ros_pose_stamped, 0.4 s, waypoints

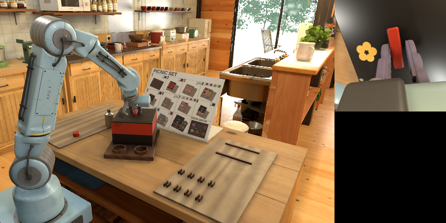R 511 -25 145, 42 25 -87, 50 -87 0, 23. Base. Camera -310 -752 563, 78 52 -36, 56 -83 2
pose: {position: {x: 0.5111, y: -0.0250, z: 0.1455}, orientation: {x: -0.935, y: -0.250, z: -0.243, w: 0.066}}
gripper: {position: 0.0225}
base: {forward: 0.0000, left: 0.0000, turn_left: 0.000}

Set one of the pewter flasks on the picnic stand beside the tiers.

pose: {position: {x: 0.5125, y: -0.0099, z: 0.1876}, orientation: {x: -0.935, y: -0.251, z: -0.243, w: 0.065}}
base: {forward: 0.0000, left: -0.0004, turn_left: 0.000}
